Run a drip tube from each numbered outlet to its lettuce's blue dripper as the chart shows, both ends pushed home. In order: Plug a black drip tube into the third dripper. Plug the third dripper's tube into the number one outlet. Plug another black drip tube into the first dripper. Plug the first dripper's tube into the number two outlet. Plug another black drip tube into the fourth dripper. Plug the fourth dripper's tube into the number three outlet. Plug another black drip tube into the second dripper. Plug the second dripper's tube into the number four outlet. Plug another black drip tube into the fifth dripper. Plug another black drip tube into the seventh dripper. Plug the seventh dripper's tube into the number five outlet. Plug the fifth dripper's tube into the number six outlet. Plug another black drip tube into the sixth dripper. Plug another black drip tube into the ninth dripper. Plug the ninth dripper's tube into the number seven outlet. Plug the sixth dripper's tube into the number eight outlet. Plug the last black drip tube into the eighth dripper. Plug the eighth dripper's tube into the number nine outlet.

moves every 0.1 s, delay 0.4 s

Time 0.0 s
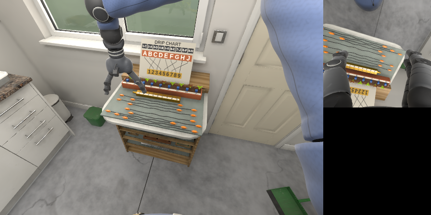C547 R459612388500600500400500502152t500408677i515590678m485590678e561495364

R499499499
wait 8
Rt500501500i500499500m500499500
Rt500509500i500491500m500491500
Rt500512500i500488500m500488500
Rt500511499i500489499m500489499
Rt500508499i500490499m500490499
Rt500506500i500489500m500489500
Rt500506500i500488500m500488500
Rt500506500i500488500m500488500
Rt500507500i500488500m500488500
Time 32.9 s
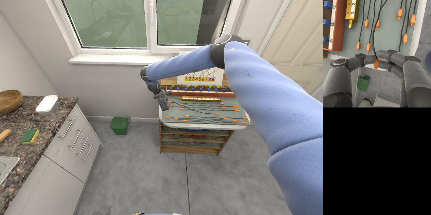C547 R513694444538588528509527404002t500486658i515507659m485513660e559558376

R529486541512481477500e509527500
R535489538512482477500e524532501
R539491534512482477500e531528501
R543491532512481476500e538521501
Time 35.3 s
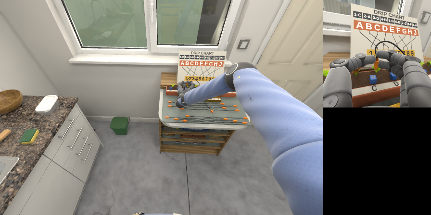C547 R560685501531497595595496469002t500486658i515507659m485513660e583583372

R494507495501503499500t500516491
R497506499t500516490m500484492
R500504502t500516490i500490494
R500502502
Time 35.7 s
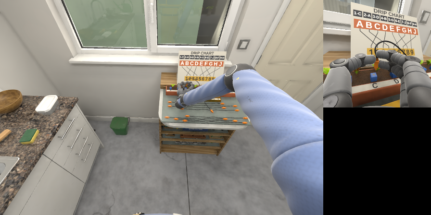C547 R559687500533497595594496467002t500486658i515506659m485513660e582585371

R500501499
hold
hold
hold
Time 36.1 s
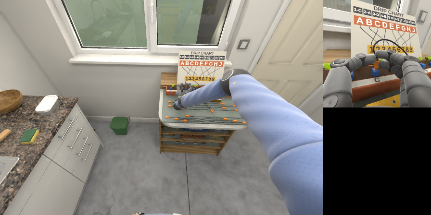C547 R558691500535496594593495465000t500486658i515505658m485513660e580590371

R499503498502500499500t500519487i500488492m500482490
R498506498503500498500t500521485i500486491m500480489
R498509498t500522485
R499512498i500486491m500479488
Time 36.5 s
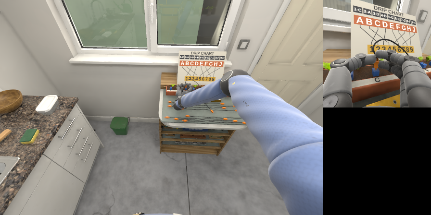C547 R558691500535496594594496465000t500486658i515505658m485513660e580590371

R500514498
R500515498
R500513498
R499511497
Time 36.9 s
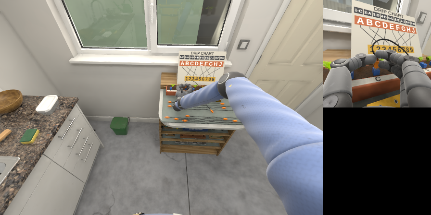C547 R557692500535493593593495465000t500487658i515504658m485513660e578593371

R499506497500500499500
R499501497
R499500497
hold
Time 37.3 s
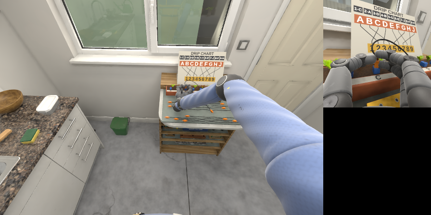C547 R558693502535493593593495464000t500487658i515504658m485513660e577596371

hold
R499497498500500500500
hold
hold
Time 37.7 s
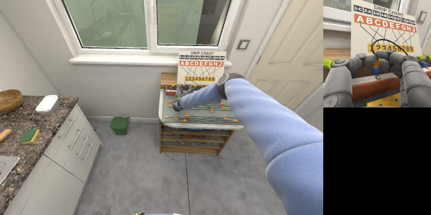C547 R558693500535494593593495464000t500487658i515504658m485513660e577594370

hold
Rt500521485i500487491m500480489
Rt500511492i500497496m500489494
Rt500498499i500510500m500501498
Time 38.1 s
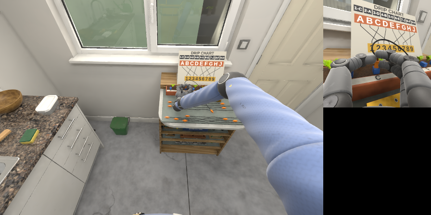C547 R557693500535494593593495465000t500487659i515504658m485513660e578593370

Rt500491501i500516501m500508499
Rt500490501i500516502m500508500
Ri500510502m500507501
Rt500497500i500504501m500503501
Rt500500499
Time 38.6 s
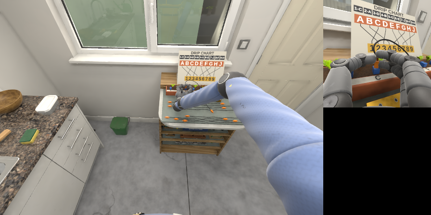C547 R557693500535494593593495465002t500486658i515507658m485514660e578593370

R499498498m500499500
R498499495t500501500
R496498490
R493495483501500499500
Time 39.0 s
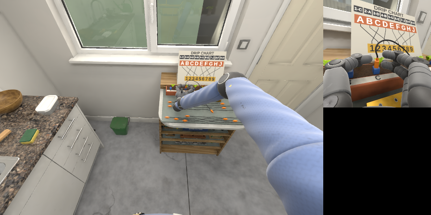C547 R557693500535494593593495464022t500477659i515521660m485521660e578593370

R493493477500500500500
R495492470496499500500
R501489467491498501500
R512489467484496501500
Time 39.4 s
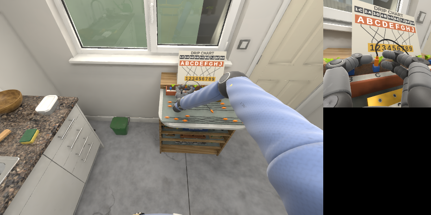C547 R557693497535494593593495464021t500477659i515521660m485521660e578592370

R522490469478494501500
R529491471473493502500e569454485
R532493473470492502500e573457478
R535494474469491503500
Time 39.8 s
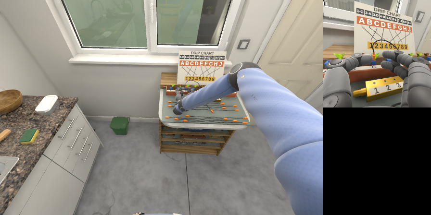C547 R556690484533503594594492467021t500478659i515521660m485521660e587582371

R535494474468491503500
R536496474467492502500e555477470
R536496475467492502500e555496466
R538498474466491503500e549509468
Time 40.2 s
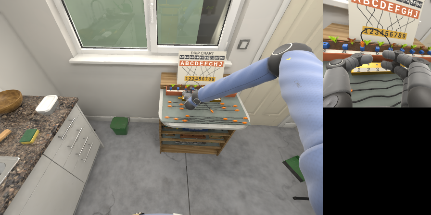C547 R568689472523540589597484482021t500478659i515521660m485521660e614562366

R538498475466491503500e528505481
R538502474466492502500e505497496
R534501476468492502500e489491508
R530502478471493502500
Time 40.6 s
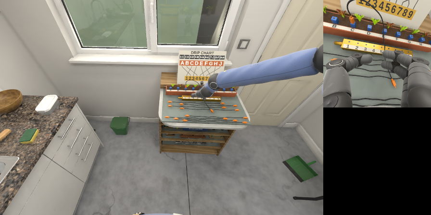C547 R584688461512577563599484502021t500478659i515522660m485521660e638551353

R525502482476494502500
R518502487482496501500i500499500
R511500491489498500500
R505499495494500500500
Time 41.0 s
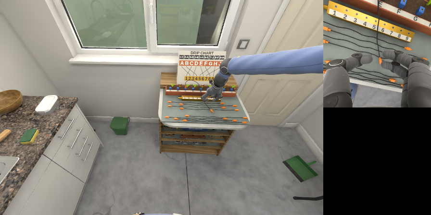C547 R598690450503597523598492520021t500478659i515522660m485521660e644550349

hold
hold
hold
hold
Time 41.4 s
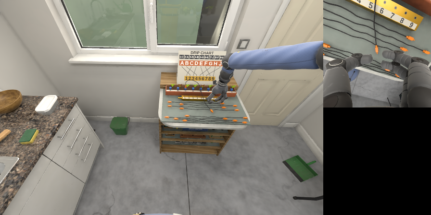C547 R606691444500600502597499526021t500478659i515521660m485521660e639549353

R499506500502499500500
R498515501504499501500
R496526502506499502500
R495532503508498502500
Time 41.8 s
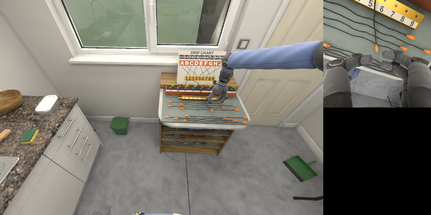C547 R606691444500600500597500526021t500478659i515521660m485521660e637549354

R496534503508498502500
R497530502506499502500
R498523500
R498517499502500500500
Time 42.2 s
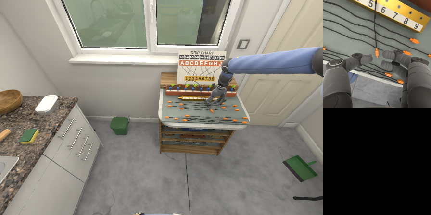C547 R605700446498600506596500527021t500478659i515521660m485521660e639553353

R498509500
R499505499
hold
hold
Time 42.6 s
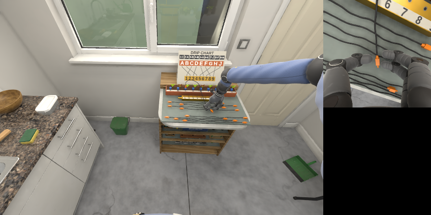C547 R604713447496599512596500529021t500478659i515521660m485521660e640562352

hold
hold
hold
hold
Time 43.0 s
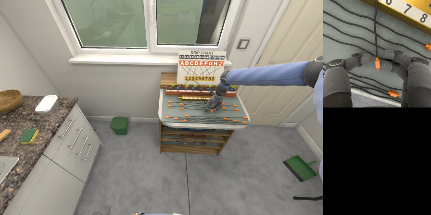C547 R604715447496599513596500529021t500478659i515521660m485521660e639565352

R499497499
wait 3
R500499498t500505500i500495500m500495500
R500499497
Ri500495500m500495500
Rt500503500i500495500m500495500
Rt500503500i500495500m500495500
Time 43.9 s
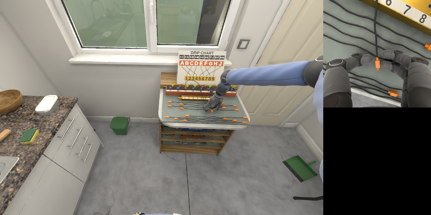C547 R604715447496599513596500529021t500478659i515521660m485521660e640564352

Rt500499500i500495500m500499500
Ri500495500
Ri500495500
R499496499t500504498i500499499m500496498
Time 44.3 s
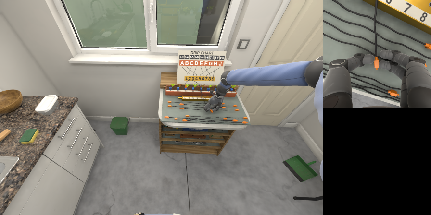C547 R604715446496599513596500529010t500483659i515515660m485515660e640564352

R499493499t500506497i500499498m500495498
R499488499m500495498
R499484499t500505498i500499499
R499483499m500495498
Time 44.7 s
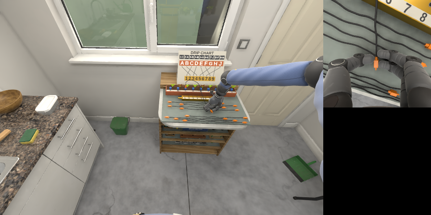C547 R604715446496599513596500529007t500482659i515509660m485514661e640564352

R499485499i500498499
R499491499t500505498
Rm500494498
Ri500497499
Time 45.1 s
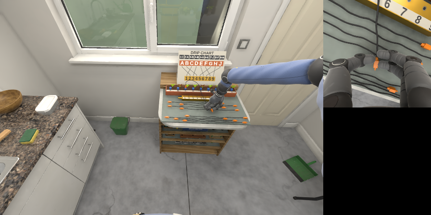C547 R604711446496599514596500529004t500485658i515508659m485513660e641562351

hold
R498498498t500506497m500493497
R494499495498501500500i500497498
R489501491496501499500
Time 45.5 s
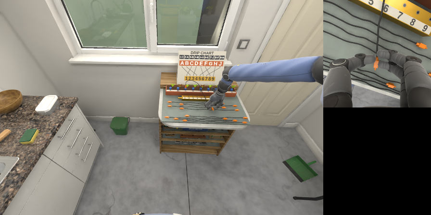C547 R604708446496599514596500529003t500485658i515508659m485513660e642560351

R482505487493502498500t500507497i500496498
R479507485491503498500
R482510488493503498500t500507496m500492496
R489511491495502498500t500508495i500495498m500491496
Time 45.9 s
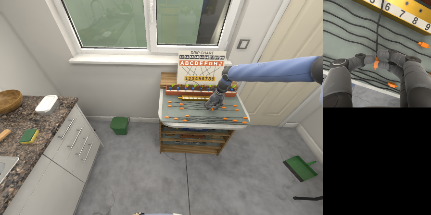C547 R603708445496599511596500528003t500485658i515508659m485513660e641560351

R495509494
R498506498
Rt500509495
Ri500495497m500490496
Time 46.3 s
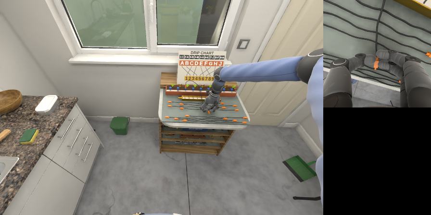C547 R596712440499600501597500524002t500486659i515507659m485513661e634562356

hold
R499498499m500490495
Rm500490495
Rt500506496i500500498m500494496
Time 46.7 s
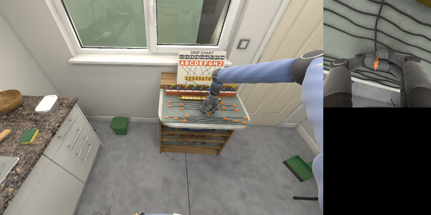C547 R595715439500600500597500524002t500486659i515506659m485513661e631565357

Rt500498498i500508500m500502498
Rt500493500i500513501m500507499
Rt500493501i500512501m500507500
R499499498t500494501i500507501
Rt500498500
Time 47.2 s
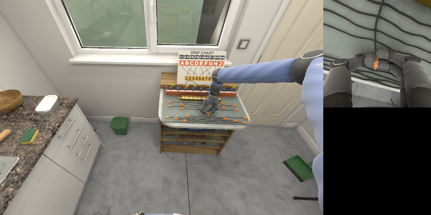C547 R595715439500600500597500524002t500486659i515508659m485513661e631564357

hold
R500499499
hold
hold
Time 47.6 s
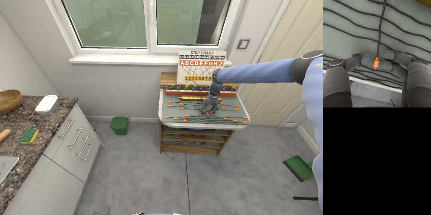C547 R595715439500600500597500524019t500478659i515520660m485520660e632565357

hold
R499499499
R499500499
hold
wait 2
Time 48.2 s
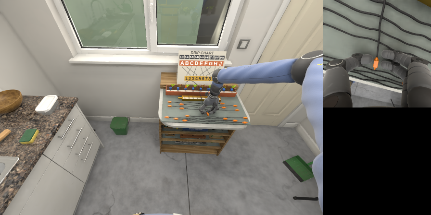C547 R595716439500600500597500524020t500478658i515520660m485520660e632565357

R499500499
hold
R498500498
hold
R499500499
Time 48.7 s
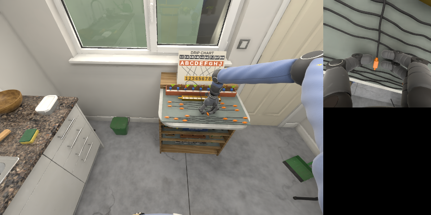C547 R595716439500600500597500524019t500478658i515520660m485520660e631565357

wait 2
Rm500500501
Rt500506500i500495500m500495500
R499499498
R499498498
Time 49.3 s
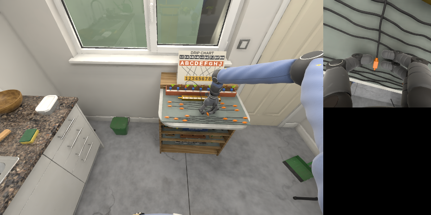C547 R595716439500600500597500524019t500478658i515520660m485520660e631565357

Rt500503500i500495500m500495500
Rt500503500
Rt500503500i500495500m500495500
Rt500498500i500495500m500501500
Ri500495500
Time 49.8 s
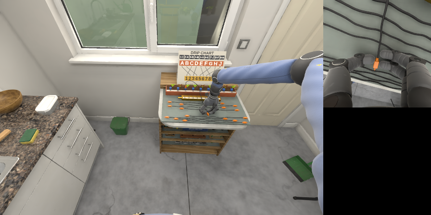C547 R595716439500600500597500524010t500484658i515516660m485516660e631565357

R499498499i500495500
R499495499i500495500
R499491499i500495500
R499486499t500503499i500499499m500498499
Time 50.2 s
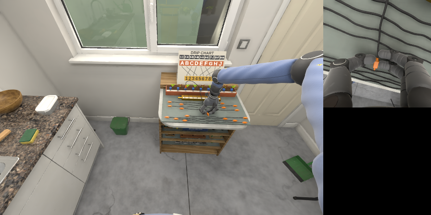C547 R595716439500600500597500524006t500484659i515511660m485514660e632565357

R499483499t500507497i500497497m500495498
R499484499t500507497i500497497m500494498
R499488499t500505498i500498499m500496499
R499493499i500498499
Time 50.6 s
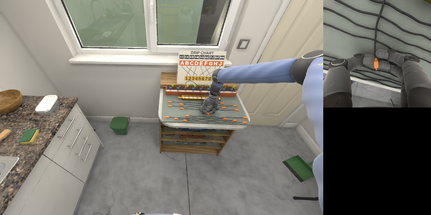C547 R595715439500600500597500524005t500482659i515505661m485515660e632564357

Rt500505498i500497499
Rt500505497m500495498
Rt500506497
Ri500496498
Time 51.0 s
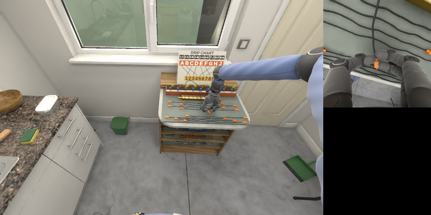C547 R595709439500600500597500524002t500485659i515505659m485514660e634561356

R498498499501500500500
R496496502504501500500m500494498
R492493505508504499500t500506497
R485489510514508498500
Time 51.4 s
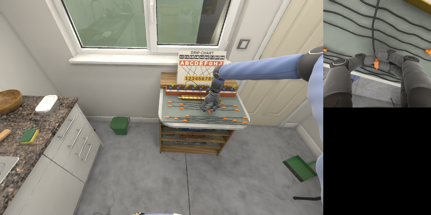C547 R595709439500600500597500524002t500485659i515505660m485514660e633560356

R477486516520510497500t500507496i500496498m500494497
R472483520525513497500t500508496m500493497
R468483523528515497500t500509495i500495497
R468484524529515497500i500494496m500491496e492509505
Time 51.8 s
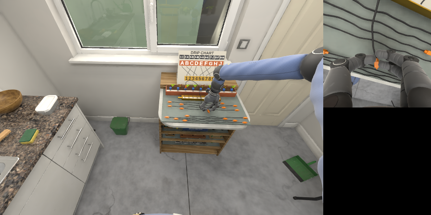C547 R594708440501600506598498521001t500485659i515504660m485514660e636560355

R467485524530515497500t500510494i500493496
R466486525531516496500
R467489524531516496500m500491496
R466489525531515496500
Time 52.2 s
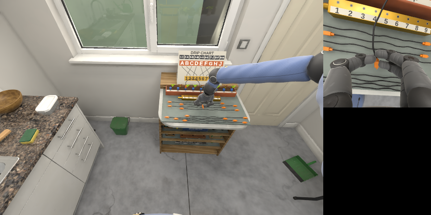C547 R583701450509592538599490501001t500486659i515504660m485514660e639560353

R467491525531515496500
R467492526530516496500t500511494
R469494525529515496500
R475499523526512496500
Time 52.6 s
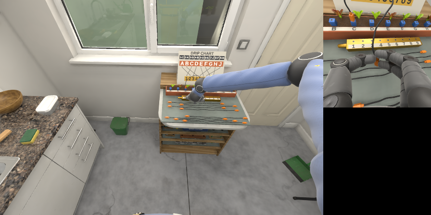C547 R570696462525568569596490474000t500486659i515503659m485513660e628568359

R483503521521509497500
R491507518514506498500
R498509513507503498500
R502507508503501499500
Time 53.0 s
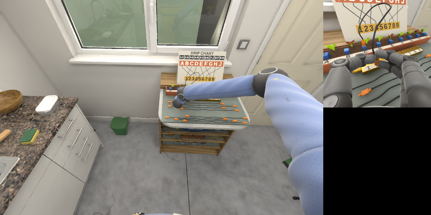C547 R558692474545534583587502451000t500486659i515503659m485513661e606588365

R502505504
R501501502
R500499500
hold
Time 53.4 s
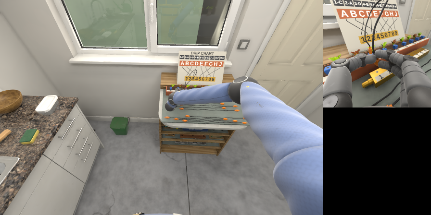C547 R554694482554514583582510444000t500486660i515503659m485513661e589597367

hold
hold
hold
R500499499
